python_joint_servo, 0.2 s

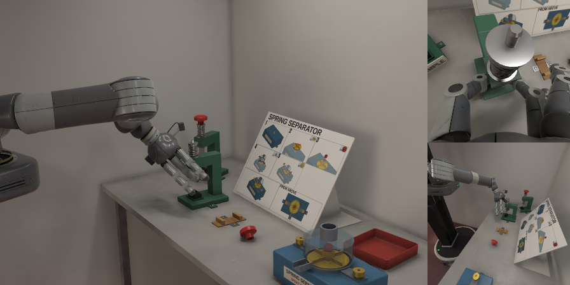R joints 58 81 73 117 77 -98 45, 671 -136 919, 52 -44 -73, -61 -79 5, 20, tips 0 -24 175, 30 109 169, 0 19 178, -30 109 169. Torso joints 816. Base. Camera -625 -1369 1528, 72 64 -27, 65 -76 -3
arm.servo_j([1.013, 1.413, 1.272, 2.045, 1.346, -1.705, 0.785])
arm.gripper.move(0.020)
arm.move_thumb(0.000, -0.024, 0.175)
arm.move_index(0.030, 0.109, 0.169)
arm.move_middle(0.000, 0.019, 0.178)
arm.move_ring(-0.030, 0.109, 0.169)
torso.move(0.816)
base.move(0.000, 0.000, 0.000)

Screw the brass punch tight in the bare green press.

arm.servo_j([1.168, 1.456, 1.301, 2.117, 1.161, -1.450, 0.422])
arm.gripper.move(0.005)
arm.move_thumb(0.000, -0.018, 0.173)
arm.move_index(0.030, 0.101, 0.174)
arm.move_middle(0.000, 0.009, 0.175)
arm.move_ring(-0.030, 0.101, 0.174)
